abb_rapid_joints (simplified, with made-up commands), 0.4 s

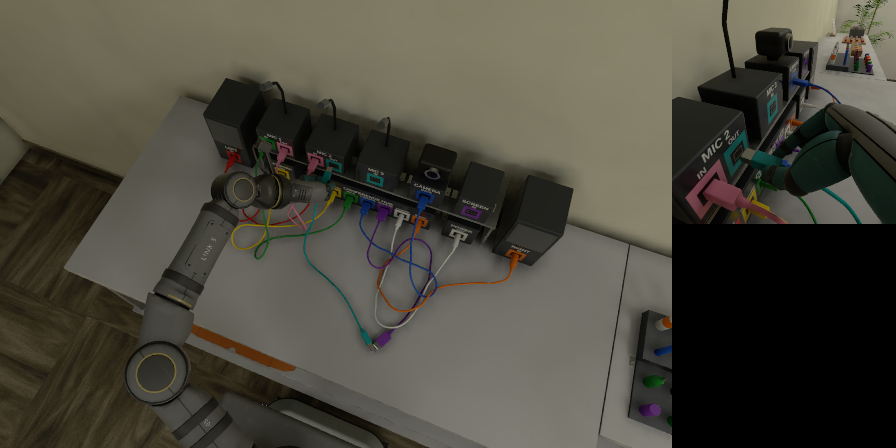R joints 105 -72 91 76 29 58 116, 607 151 149, 70 0 -72, 0 -100 0, 3, tips 14 28 104, 14 49 105, 5 38 53. Torso joints 494. Base. Camera 162 -66 1000, 39 17 -91, 38 -93 -1
MoveAbsJ [104.9,-72.0,90.6,76.1,28.7,57.8,116.0], v10, fine, tool0;
g_MoveTo 3.2;
Set_thumb [13.9,27.7,104.4];
Set_index [13.9,48.9,105.2];
Set_middle [5.4,38.0,52.7];
Set_torso [493.6];
Set_base [0.0,0.0,0.0];

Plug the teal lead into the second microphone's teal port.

MoveAbsJ [105.0,-71.9,90.6,76.2,28.7,57.7,115.8], v10, fine, tool0;
g_MoveTo 0.0;
Set_thumb [16.5,41.9,99.9];
Set_index [16.2,35.0,99.3];
Set_middle [5.4,38.0,52.9];
Set_base [0.0,0.1,0.0];
